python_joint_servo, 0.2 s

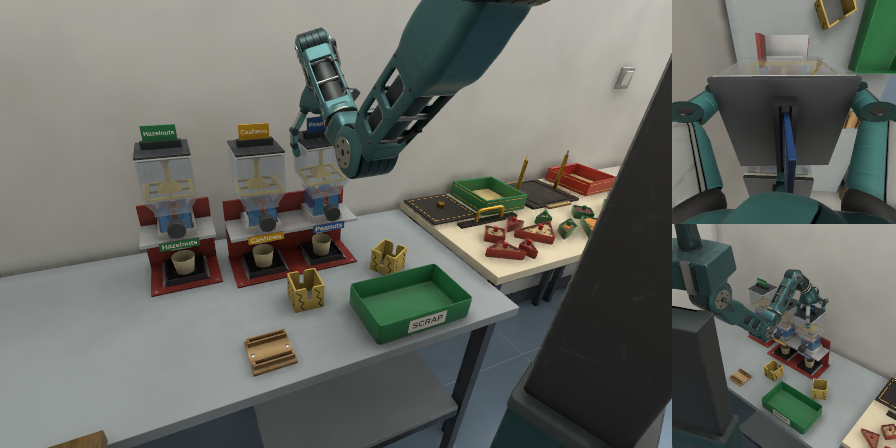R joints 19 34 95 -23 -91 -155, 548 -214 330, 2 -6 -100, -61 79 -6, 117, tips 0 -70 153, 61 35 153, -52 30 155. Torso joints 798. Base. Camera -94 402 611, 60 -64 -49, -71 -70 4
arm.servo_j([0.331, 0.588, 1.666, -0.401, -1.588, -2.713])
arm.gripper.move(0.117)
arm.move_thumb(0.000, -0.070, 0.153)
arm.move_index(0.061, 0.035, 0.153)
arm.move_middle(-0.052, 0.030, 0.155)
torso.move(0.798)
base.move(0.000, 0.000, 0.000)

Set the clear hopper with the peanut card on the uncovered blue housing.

arm.servo_j([0.349, 0.602, 1.637, -0.379, -1.582, -2.716])
arm.gripper.move(0.102)
arm.move_thumb(0.001, -0.051, 0.155)
arm.move_index(0.036, 0.015, 0.153)
arm.move_middle(-0.035, 0.022, 0.154)
